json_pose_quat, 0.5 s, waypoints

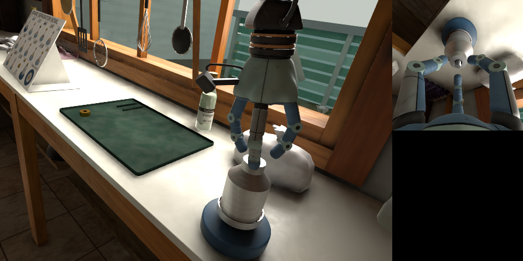R 554 -154 173, 13 -5 -99, 63 78 4, 45, tips 0 -30 147, 26 15 147, -26 15 146. Base. Camera 326 -442 351, 34 84 -41, 94 -30 16
{"arm": {"position": [0.554, -0.154, 0.173], "rotation": [0.072, 0.334, 0.940, -0.003], "gripper": 0.045, "thumb": [0.000, -0.030, 0.147], "index": [0.026, 0.015, 0.147], "middle": [-0.026, 0.015, 0.146]}, "base": [0.000, 0.000, 0.000]}

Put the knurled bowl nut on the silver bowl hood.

{"arm": {"position": [0.509, -0.072, 0.219], "rotation": [0.142, 0.279, 0.950, 0.014], "gripper": 0.044, "index": [0.027, 0.016, 0.146], "middle": [-0.025, 0.014, 0.146]}, "base": [-0.001, 0.000, 0.000]}
